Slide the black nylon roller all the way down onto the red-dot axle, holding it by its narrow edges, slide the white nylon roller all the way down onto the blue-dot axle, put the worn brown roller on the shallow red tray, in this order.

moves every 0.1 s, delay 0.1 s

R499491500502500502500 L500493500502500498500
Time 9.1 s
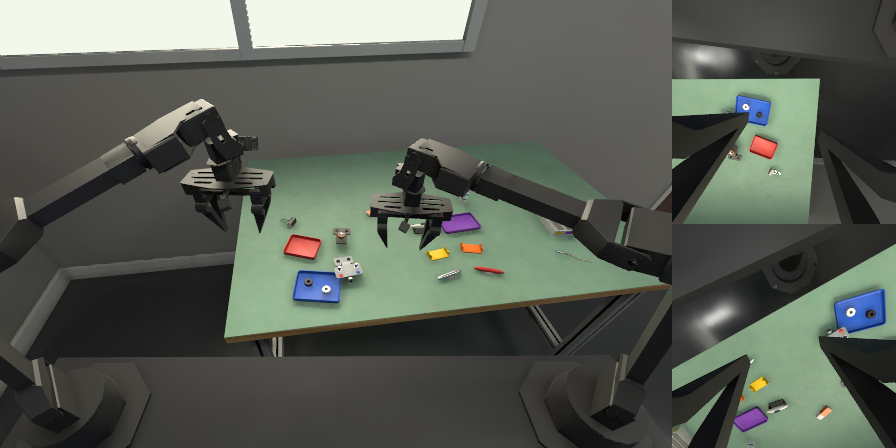C543 R535621361502600499400502499066 L455602356499600499400499500066

R495496501503496503500
R488503502505489503495
R478510504507483504500
R469516506508480505500
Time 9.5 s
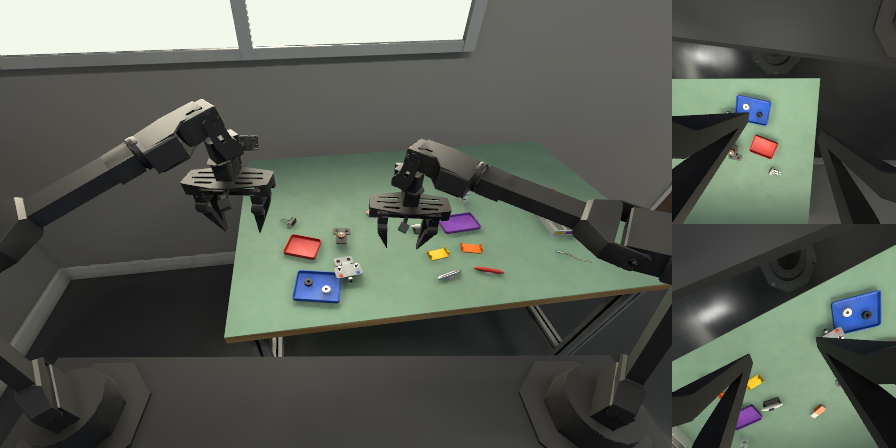C543 R533622362500600502400500493061 L455602357499600499400499500066

R461520509509480506500
R457521512509480507495
R454521514510480507500
R452518515510480508500
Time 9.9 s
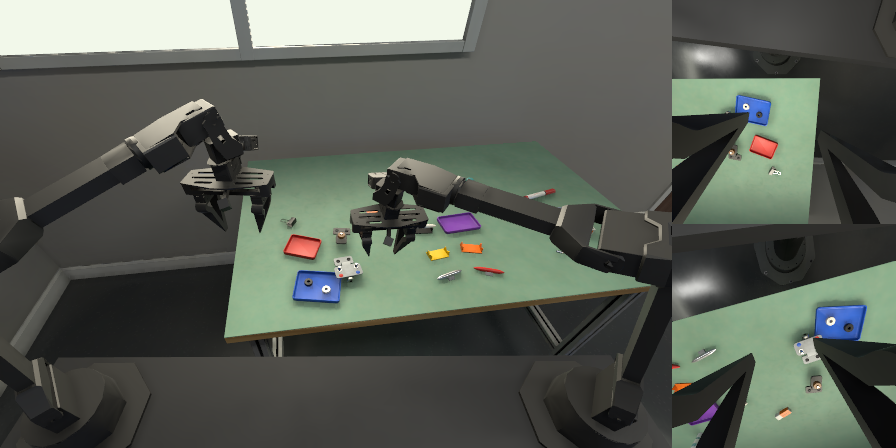C543 R522631365494599508404497471056 L455602357499600499400499500066

R451517515510480508500
R451518515510480508495
R452518514510480507500
R451519513510480507500
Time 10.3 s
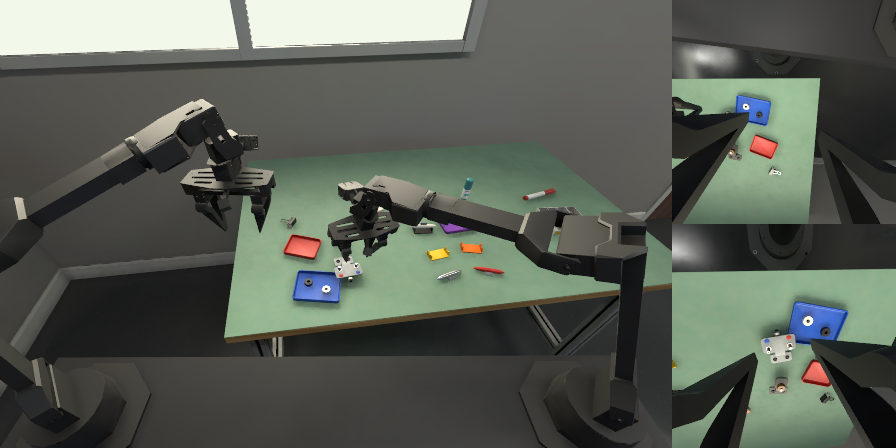C543 R509640370486598515413495451051 L455602357499600499400499500066

R451517512510480508500
R452516513510480508495
R454513513510480508500
R457512513510480508500
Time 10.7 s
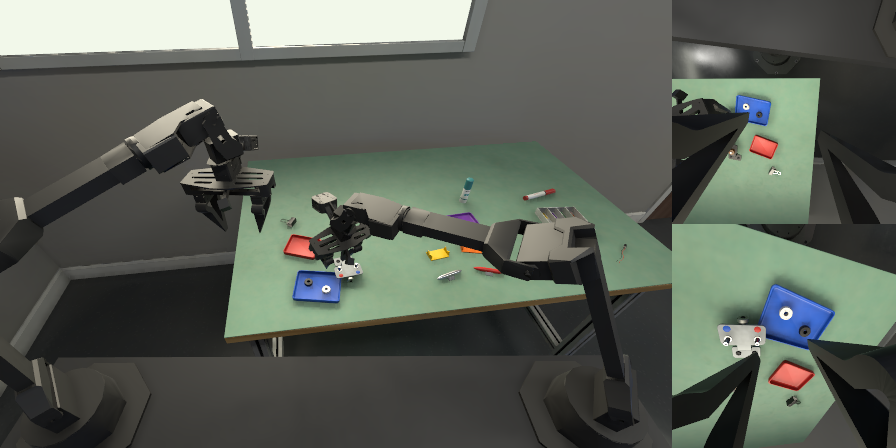C543 R495650374478596519427497432046 L455602357499600499400499500066

R460509511510480509500
R464507510510481509496
R470507508508485508500
R477508505505491506500
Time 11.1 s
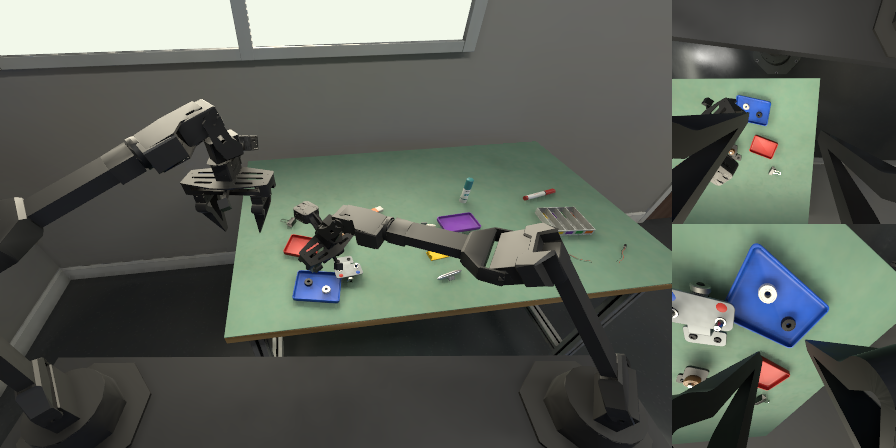C543 R485657377468592522443500418042 L455602357499600499400499500066

R484508502
R489507500502498503500
R491504499
R494502498501499502500
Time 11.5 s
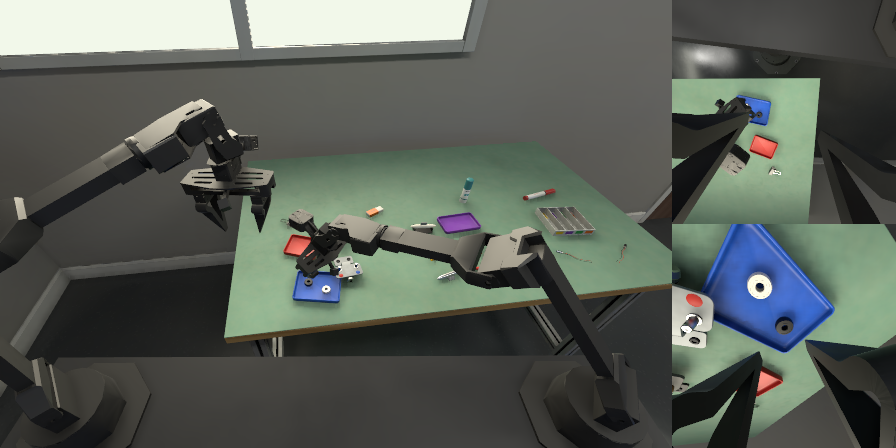C543 R482663378465591522447500415042 L455602357499600499400499500066

R495499498
R497497498
R497495498501499501500
hold
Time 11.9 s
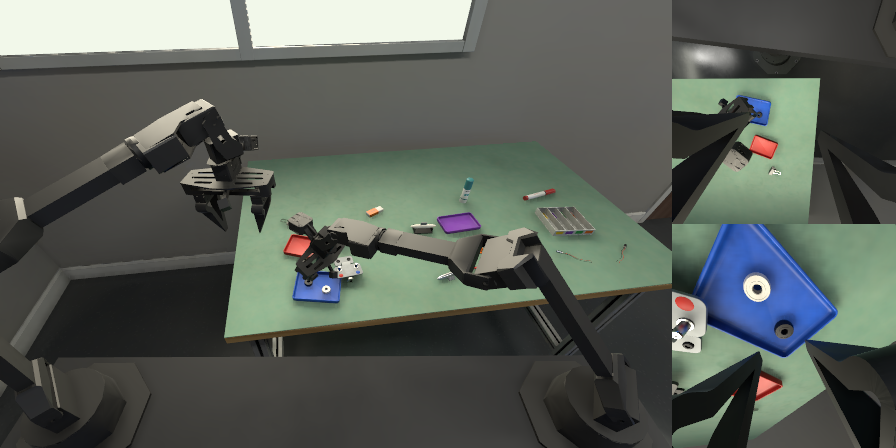C543 R482666378465591522447500415042 L455602357499600499400499500066

R496493499
hold
hold
hold
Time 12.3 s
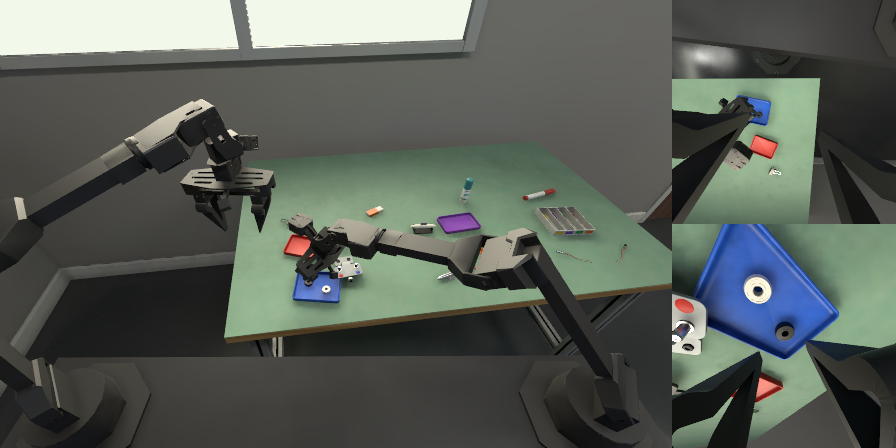C543 R482666378465591522448500415042 L455602357499600499400499500066

hold
R491491500503499502500
R487491501506499503500
R483493501508499503500
R482494500508499503497
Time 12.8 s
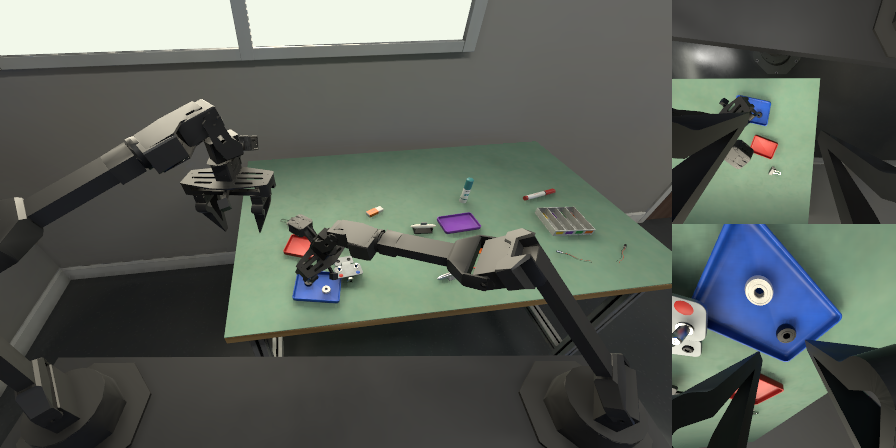C543 R482668378466591523448502415042 L455602357499600499400499500066

R485499499
R489503498504499502496
R492504499
R494504500502499502497
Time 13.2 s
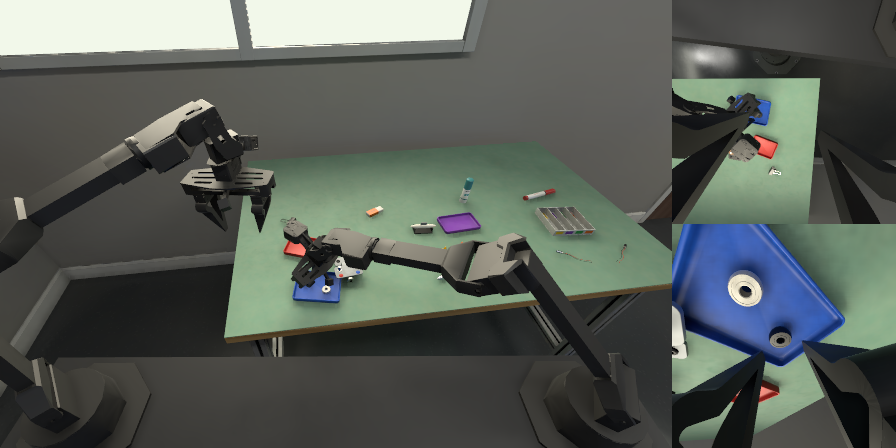C543 R479671377466590527448506415036 L455602357499600499400499500066

R496503499
R497502498
hold
R496495499501500502500
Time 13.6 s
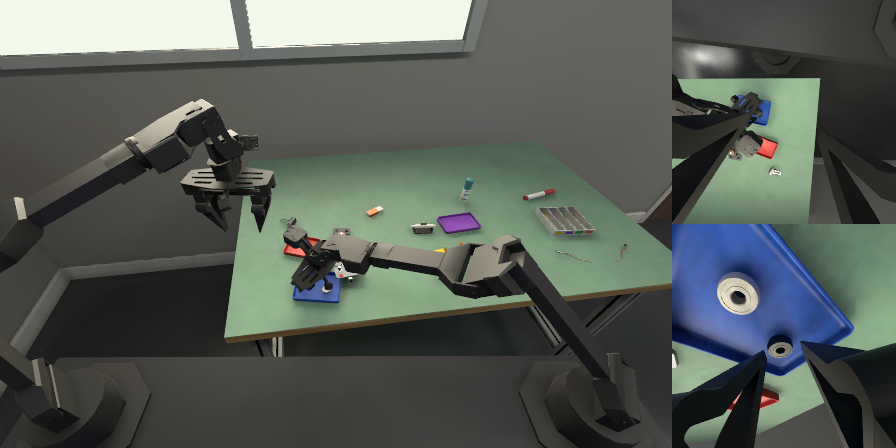C543 R479674378466590528449507415033 L455602357499600499400499500066

R496493499
hold
hold
R496492499501500502467
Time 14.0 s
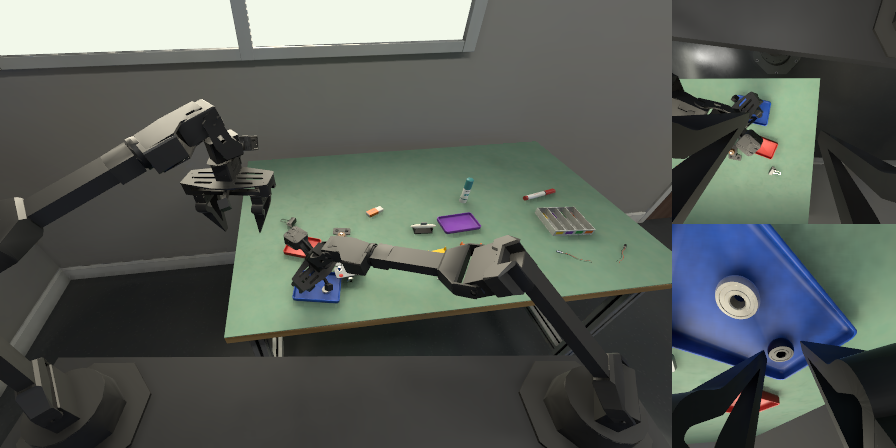C543 R479675378465590528448507415033 L455602357499600499400499500066

hold
hold
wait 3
R493469500502499503500
R490446502503499505500
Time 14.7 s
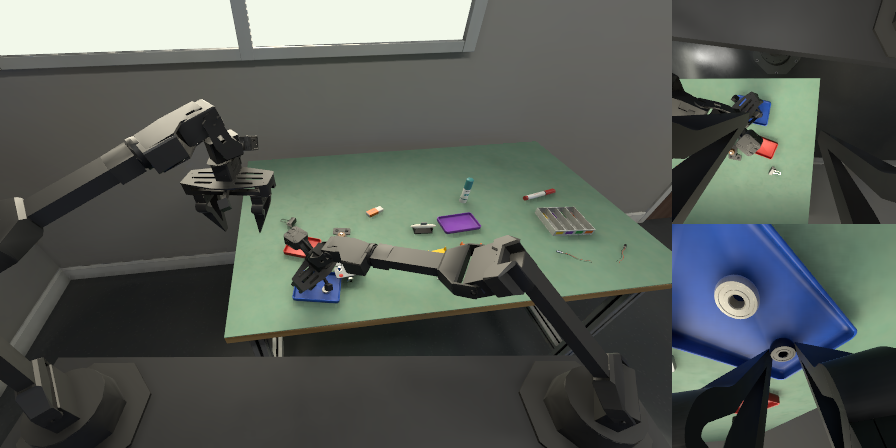C543 R479675378465589528448507415023 L455602357499600499400499500066

R493426505504501506500
R498411509504503507500
R513416513504505507500
R529432516504506506500
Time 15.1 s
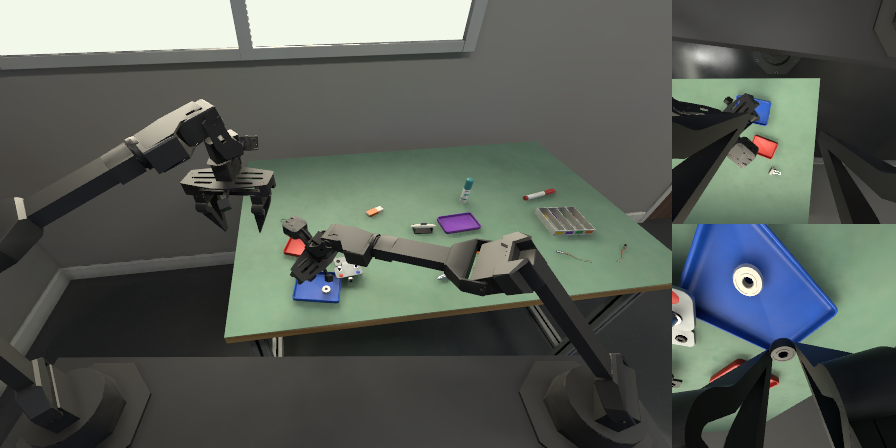C543 R479664378466590528447507415023 L455602357499600499400499500066

R542451520503507505500
R547468520503508504500
R542480518502507504500
R534488514502506503500
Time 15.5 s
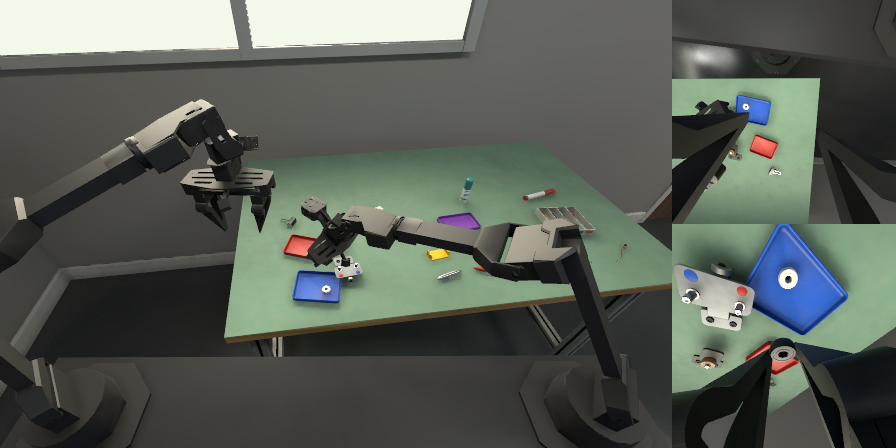C543 R492654382467589532442507419023 L455602357499600499400499500066

R522498509
R512504506502503502500
R505504505
R501501504501501502500
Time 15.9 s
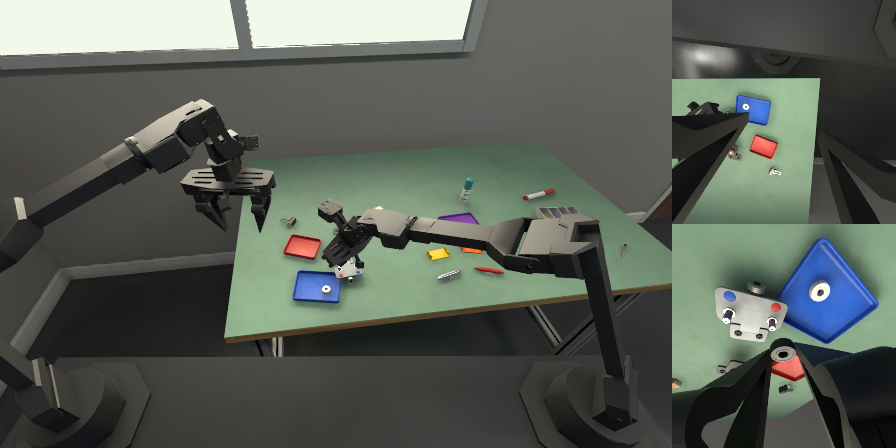C543 R499659384468589533438507422023 L455602357499600499400499500066

R501499504
hold
hold
hold
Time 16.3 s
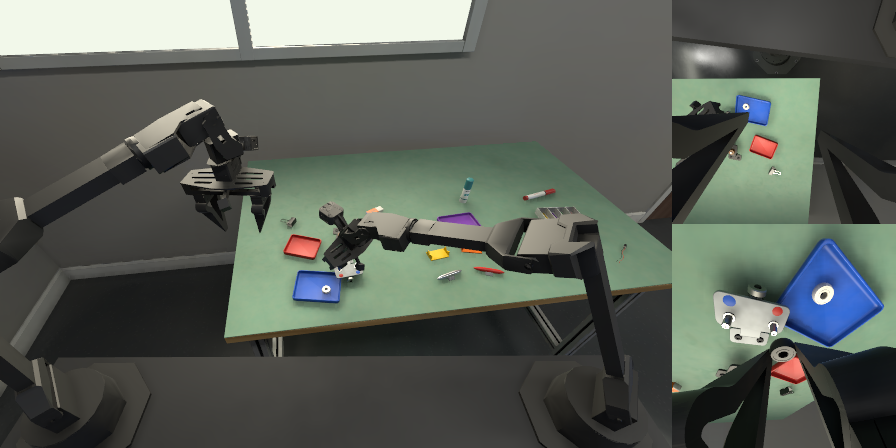C543 R500661384468589533438507422023 L455602357499600499400499500066

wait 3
R501498505
R501502506502499501500
R502504507
R502504508
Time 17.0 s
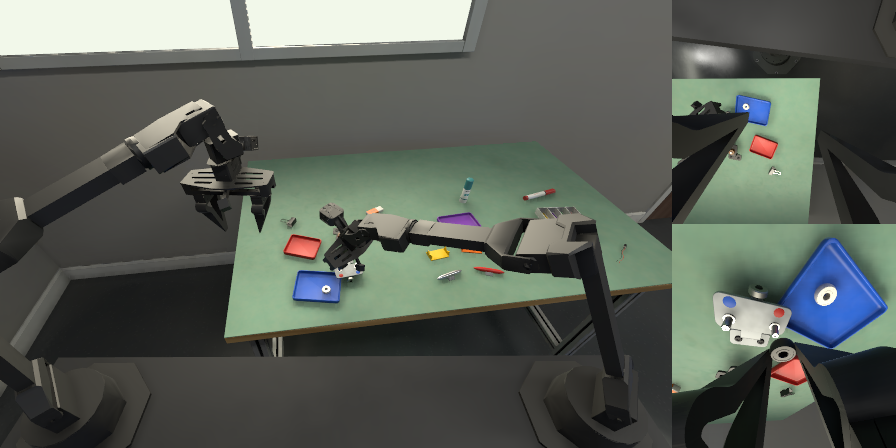C543 R500662385468589533439507421023 L455602357499600499400499500066

R502502507
R502500506
hold
hold
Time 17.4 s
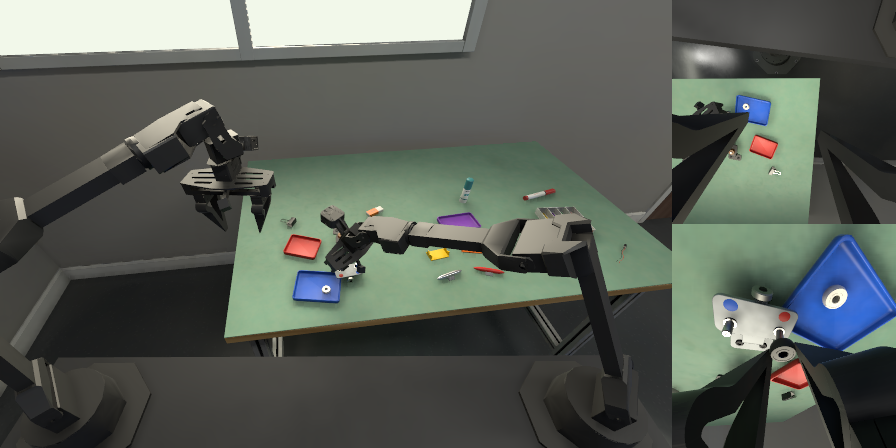C543 R500665385468589533439507421023 L455602357499600499400499500066

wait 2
R501496505
R502498505
R502500505
R502501505500501502500
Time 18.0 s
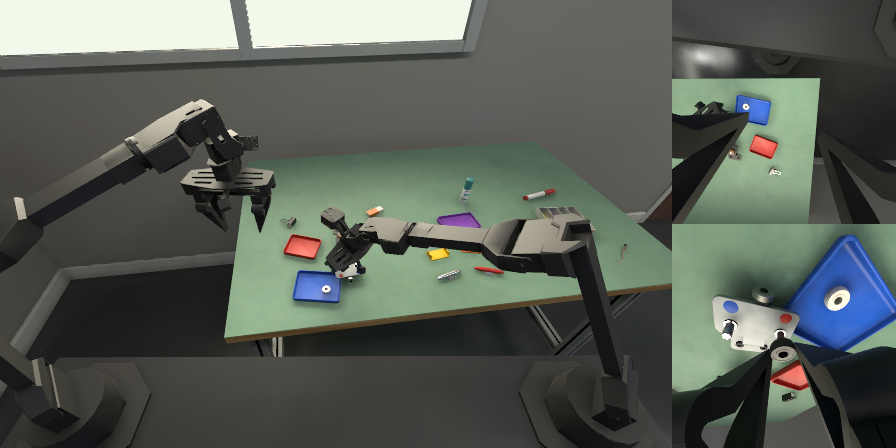C543 R500666386468589533439507421023 L455602357499600499400499500066

hold
R501498505
R501497505501501501500
hold
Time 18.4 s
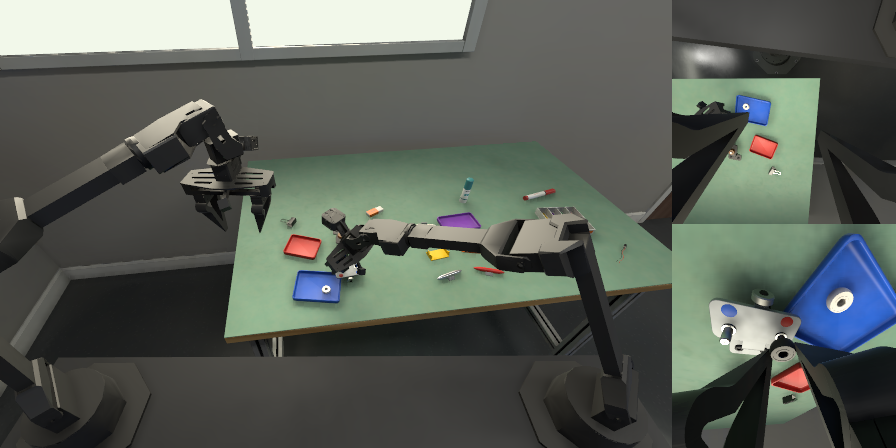C543 R500667386467589533439506421023 L455602357499600499400499500066

hold
hold
R501498504
R501502504
R501504504
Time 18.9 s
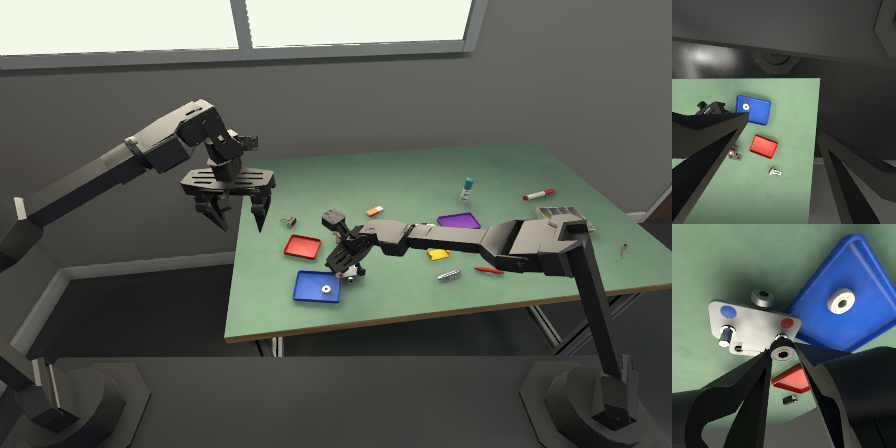C543 R500668386467589533438506421023 L455602357499600499400499500066

R502503504
R502500504
hold
hold
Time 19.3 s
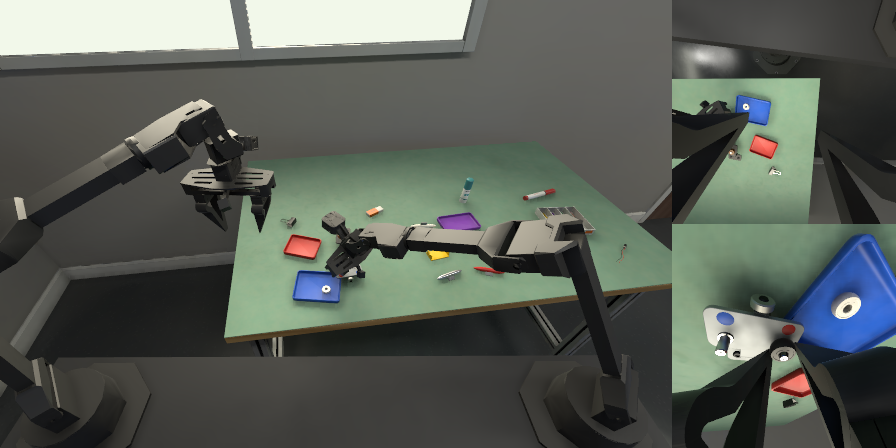C543 R500670386467588533439507421023 L455602357499600499400499500066

R498485506502501503517
R495474509503500505500
R494471509
R494471509504500505500
hold
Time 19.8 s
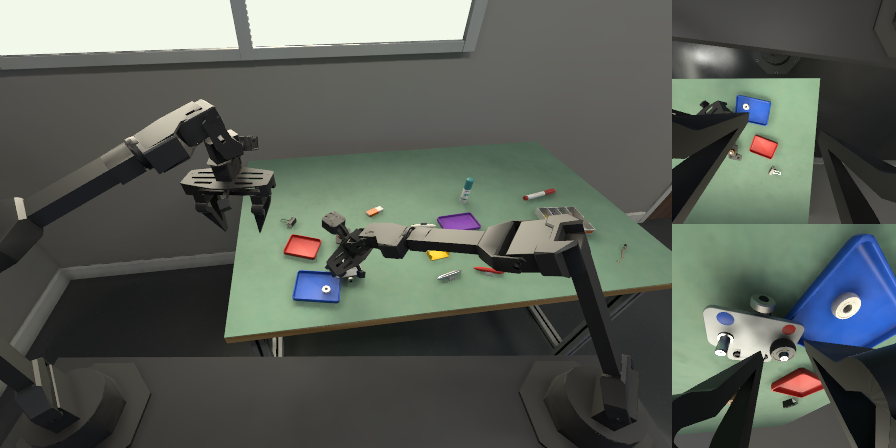C543 R500670386467589533439506421040 L455602357499600499400499500066

hold
hold
hold
R491461503503499505500
R488452497502497503500
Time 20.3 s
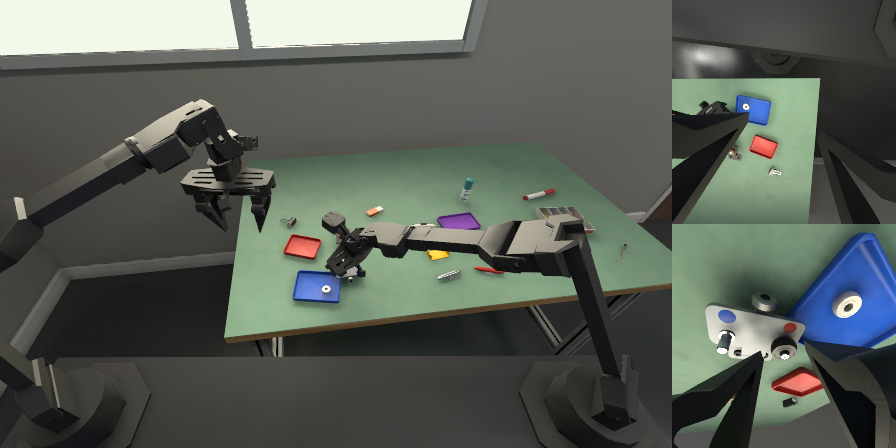C543 R500669386467588533439507421040 L455602357499600499400499500066

R481453484500494500500
R474462471498490497500
R470475463497488495500
R471486463496487494503
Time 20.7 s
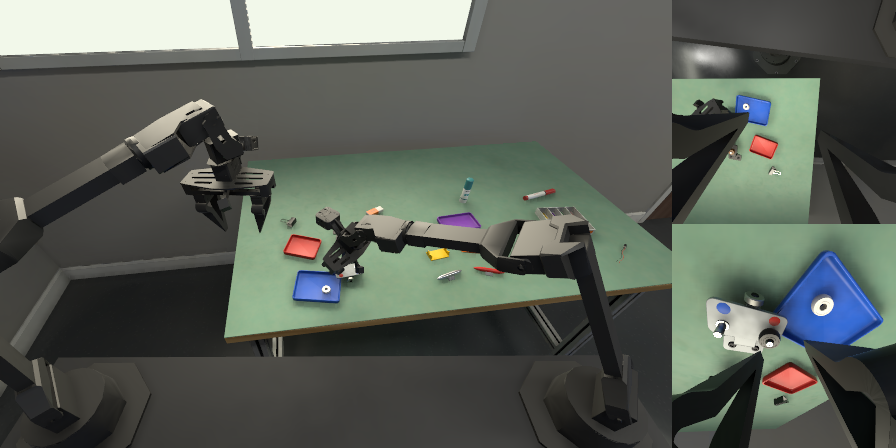C543 R498663381470591528444507417040 L455602357499600499400499500066

R479500474496488494500
R488509487496490494500
R494510498497494497500
R497507502499498499500
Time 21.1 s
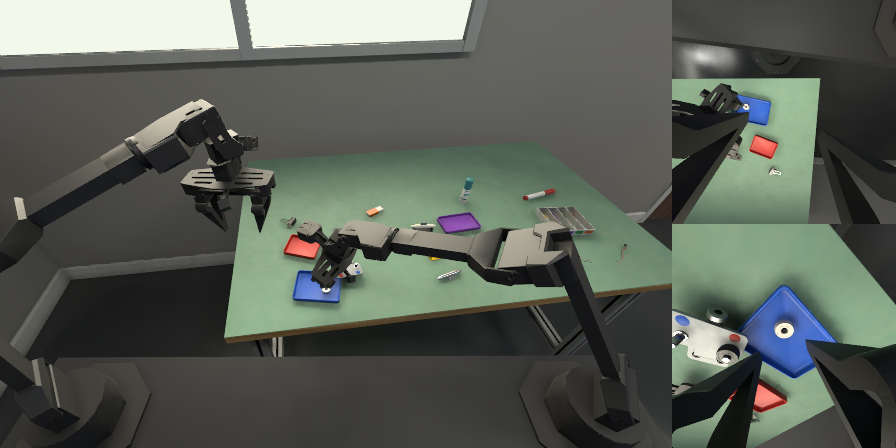C543 R493666372475595519456506410043 L455602357499600499400499500066

R497500504500500501500
hold
hold
R496490506
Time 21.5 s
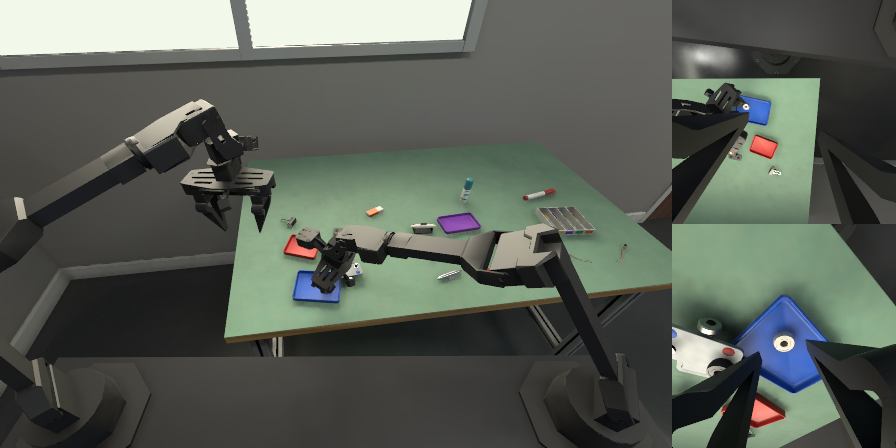C543 R493670371478596517457506410043 L455602357499600499400499500066

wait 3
R495488509
R494488511502501504500
R493488512502501505500
R493489511502501505496
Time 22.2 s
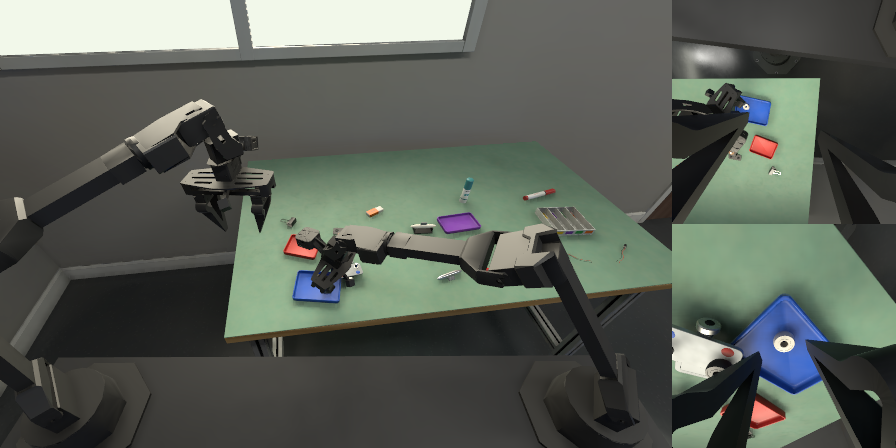C543 R493670372477596517457506410043 L455602357499600499400499500066

R493495509
R495501507502500503497
R496505506
R497506505501500502497
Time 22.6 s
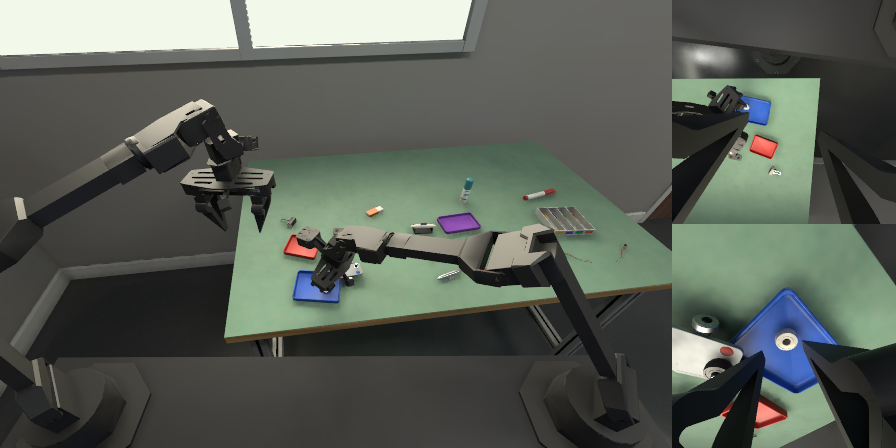C543 R492672373476596517457505410036 L455602357499600499400499500066

R499505504
R499503503
R499499504
hold
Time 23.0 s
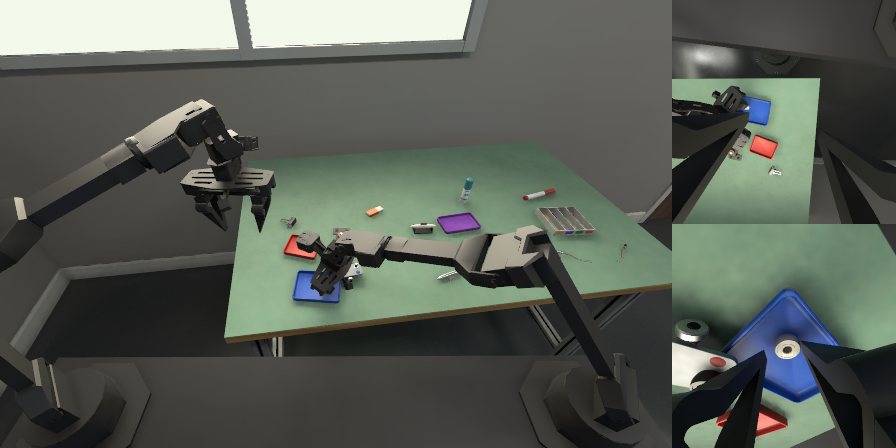C543 R492675373475595517457505410033 L455602357499600499400499500066

hold
R499494504501501502467
hold
hold
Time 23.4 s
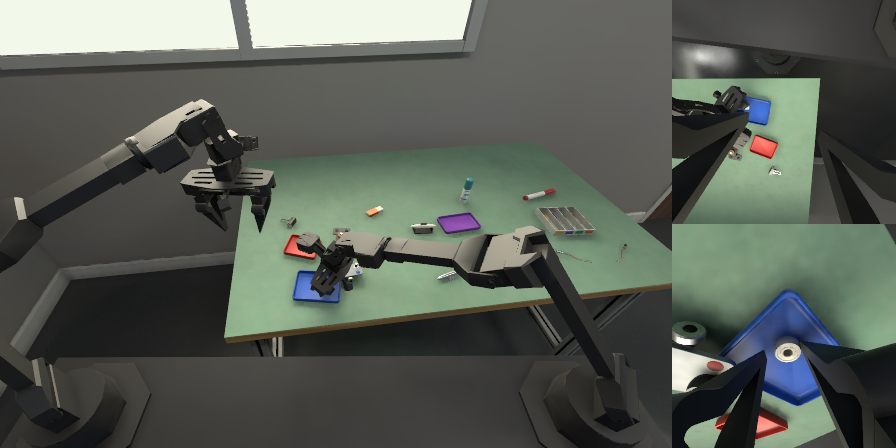C543 R492676373475595517457505410031 L455602357499600499400499500066

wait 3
R497471506502500503500
R495449508503500505500
R498429511503502505500
R502414518504505507500
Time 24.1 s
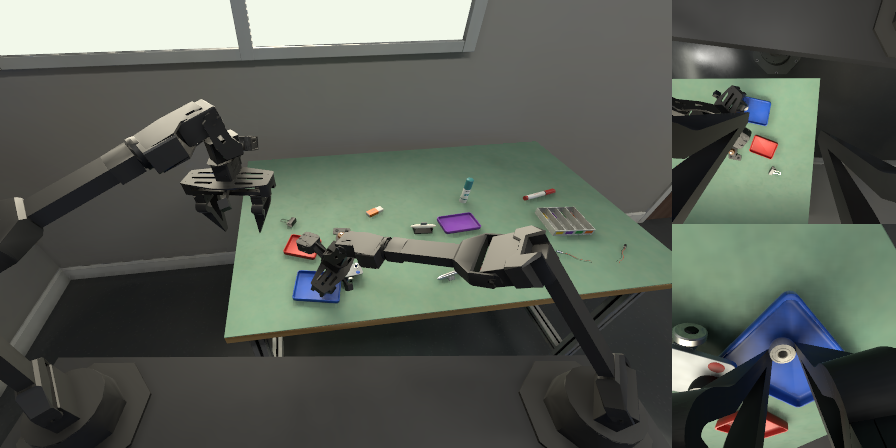C543 R492675373476596517457505410023 L455602357499600499400499500066

R515422525504508506500
R529439532503509505500
R537456536503510505500
R542470536502510504500
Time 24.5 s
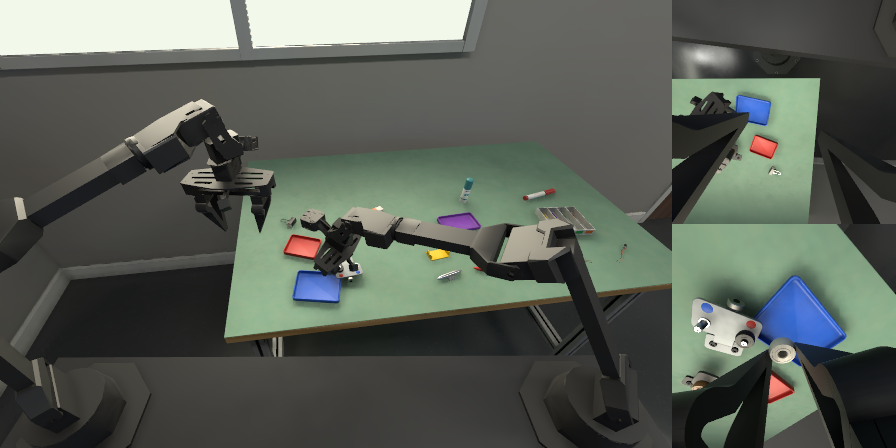C543 R496658377475595519452505412023 L455602357499600499400499500066

R538481532502509503500
R531488526502508503500
R520497518502505502500
R510503512
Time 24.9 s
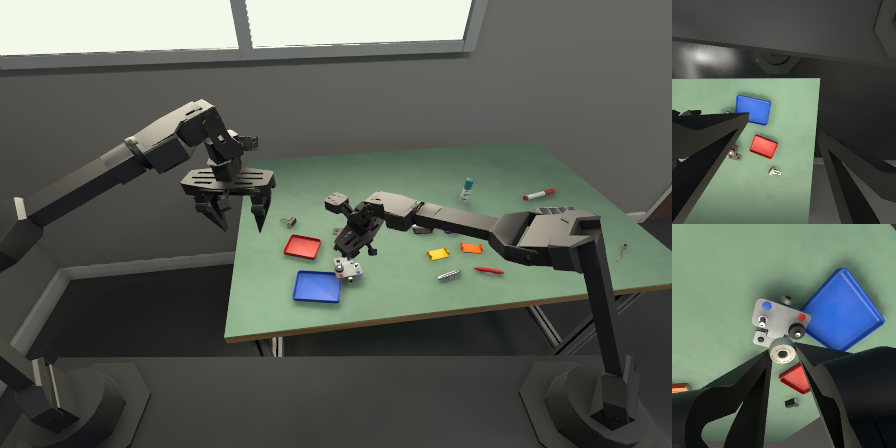C543 R509657387478595521443505418023 L455602357499600499400499500066

R504505507501501502500
R501507504
hold
R501501504
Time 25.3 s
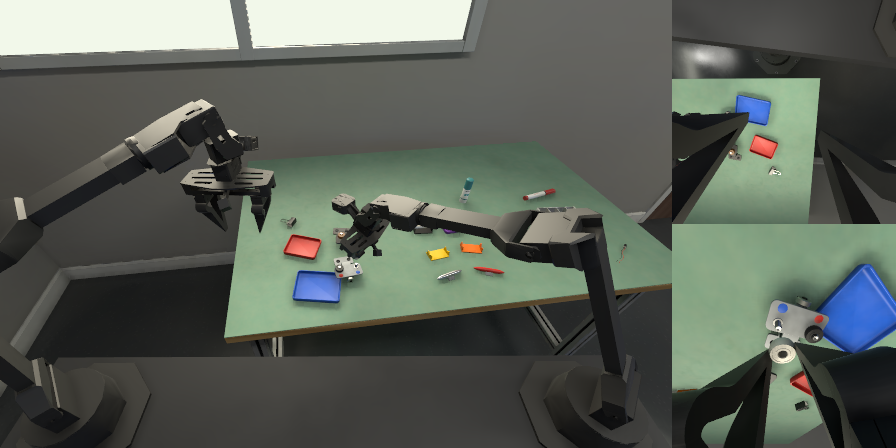C543 R511660389477595522441504419023 L455602357499600499400499500066

R501497504501500501500
R501495504
hold
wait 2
R501499503
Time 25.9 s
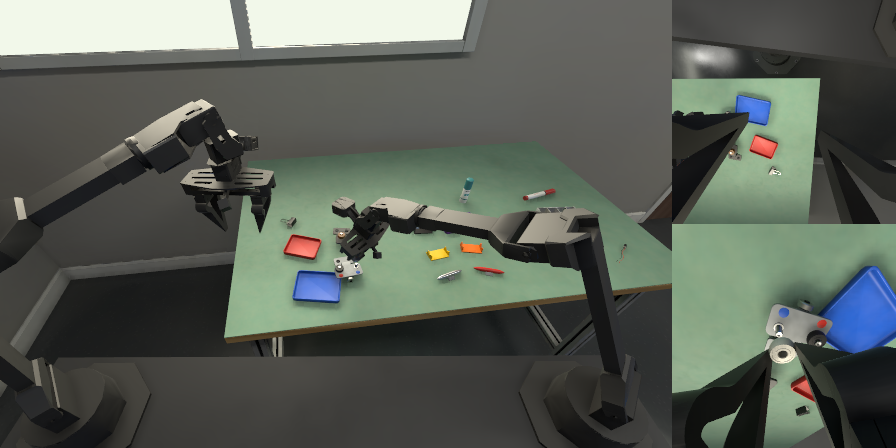C543 R512662389478595521442504419023 L455602357499600499400499500066

R501503503
R501505503
R501503504
hold
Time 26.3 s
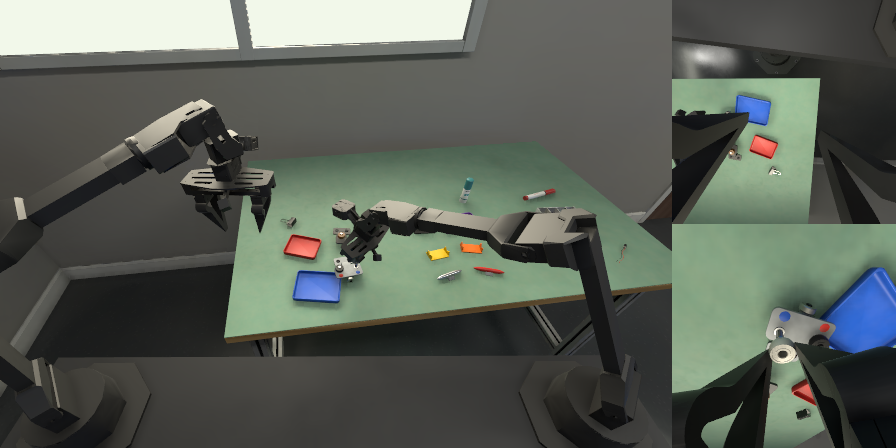C543 R512665389478595521442504419023 L455602357499600499400499500066

hold
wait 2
R502497504
R503500504
R503502503
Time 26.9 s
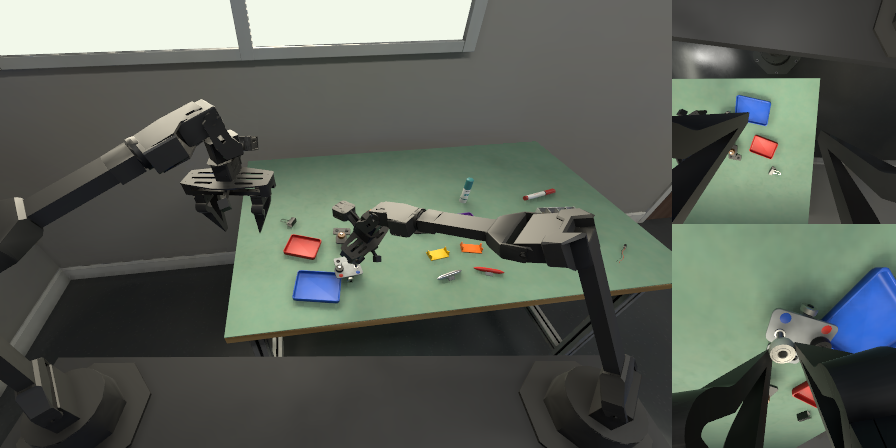C543 R512666389478595521442504419023 L455602357499600499400499500066

R502503503
hold
R501499503
hold
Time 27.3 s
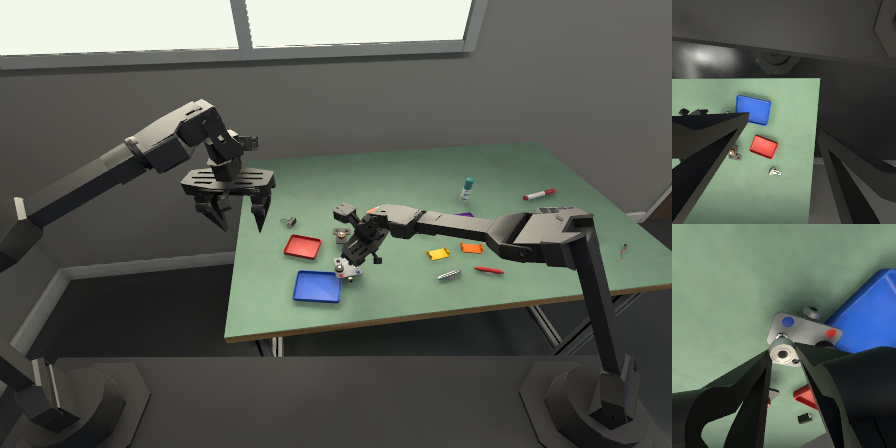C543 R512667389477595522442504419023 L455602357499600499400499500066

hold
hold
hold
R502500503
R502504503
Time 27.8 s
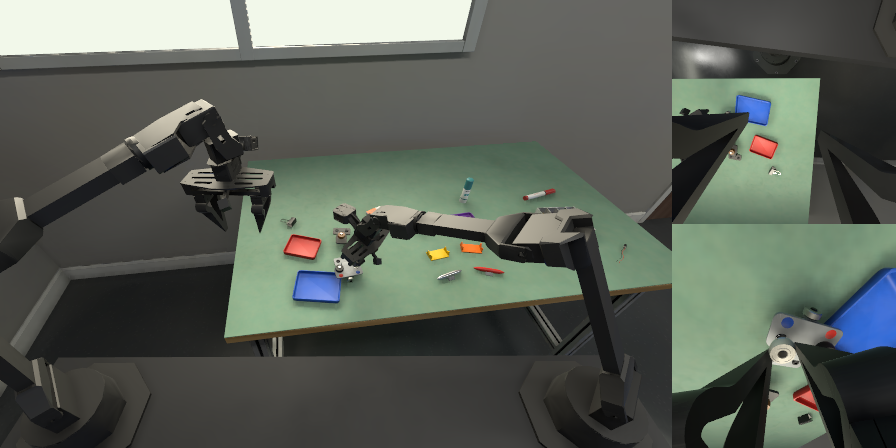C543 R512668389477595522442504419023 L455602357499600499400499500066

R502506503
R502505503501501500500
R502502503
hold
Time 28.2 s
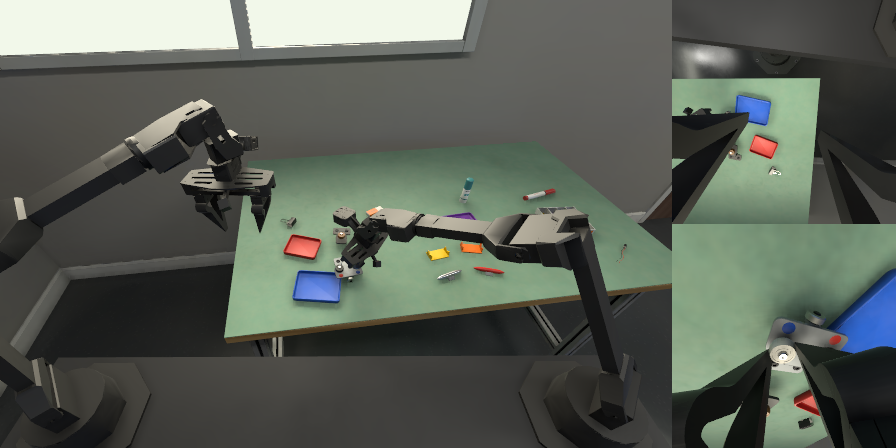C543 R512670389477595522442504419023 L455602357499600499400499500066

hold
R499489502502500502517
R497481502503500503500
R496478502
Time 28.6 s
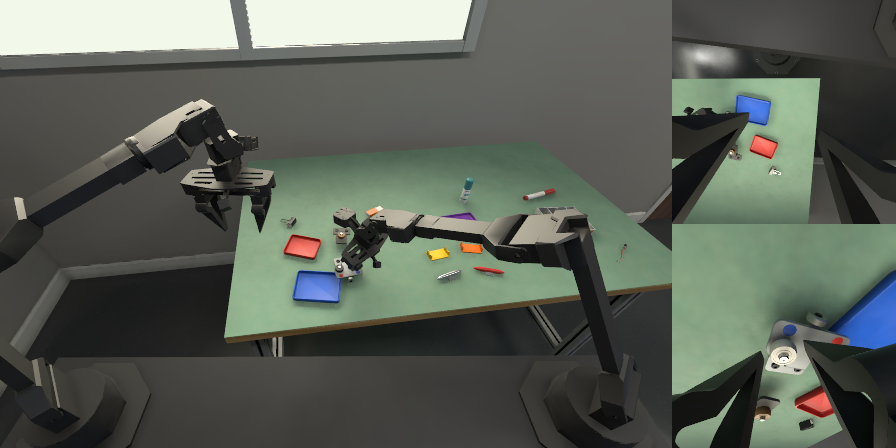C543 R512671389477595522441504419040 L455602357499600499400499500066

hold
hold
R495479502
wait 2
R495478503503500504500 L506502507505506497497
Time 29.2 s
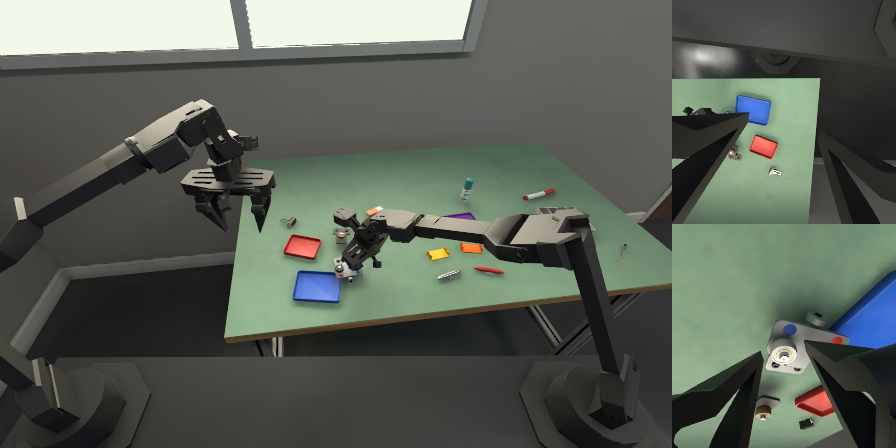C543 R512670389477595522441505419040 L455602357499600499400499500066

R495475503504500504500 L513512517509511496495
R497467501 L521523529512515495500
R501458497503499503500 L528531539514515494497
R508448490 L533533545515515494500
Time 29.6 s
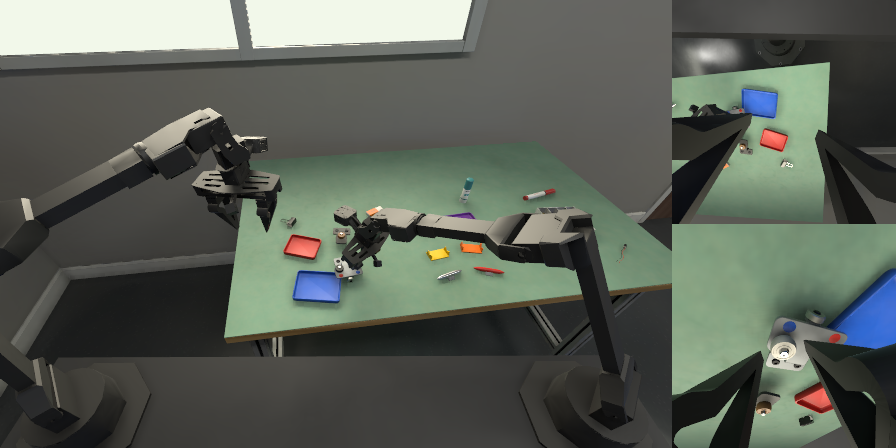C543 R512668389477595523441505419040 L459607362502600507401502511058

R516441483502499502505 L536533548515515493497
R526441475 L535532550515515493500
R535445468502500503509 L534531552516515492497
R539451463 L534530554516515492500
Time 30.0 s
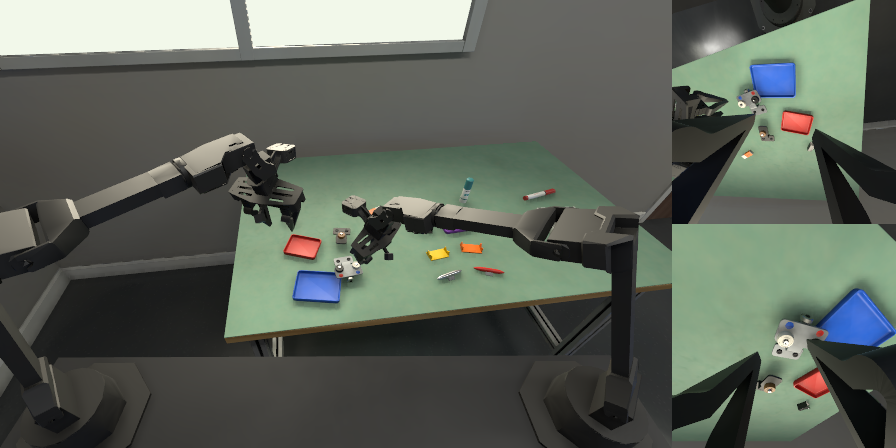C543 R519656383477595522441505419051 L471620377511597521405505529052

R540457463502500503507 L534530554516515492500
R536462467 L535531553516515492500
R531467473502500502507 L537528552516515491495
R523472480 L538527552516515491500
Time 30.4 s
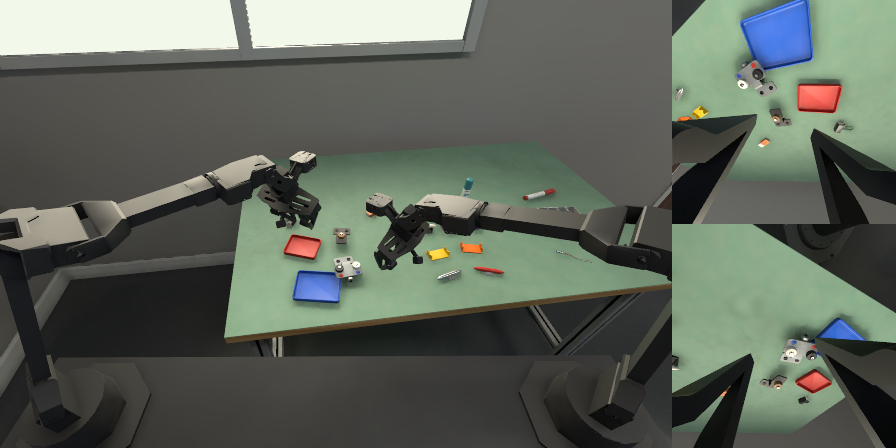C543 R531646372476595523441505419065 L481633392522592532412505547048

R516477486 L538525552516515491497
R509482492 L536522550516515491500
L533519546516514491500
L527517540513511492500
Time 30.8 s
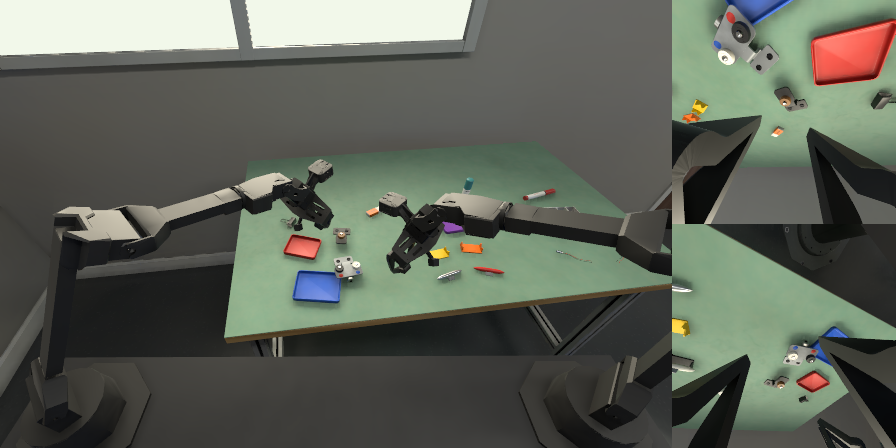C543 R536642367477595522441505419066 L493645406535585540422502563044

L522516532510507494500
R500490500 L514516523
L509514515504501497497
L505509510502500497497
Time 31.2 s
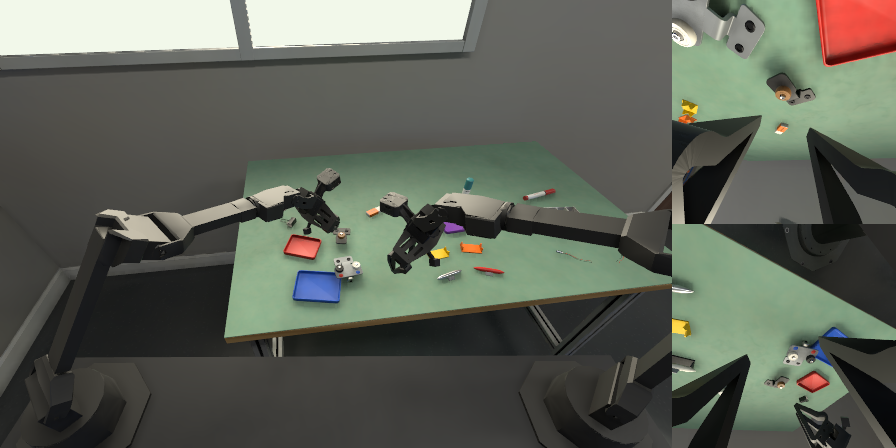C543 R537642367477595522441505419066 L499656414541580543428500569044

L503503508502500498500
L502495507
hold
hold
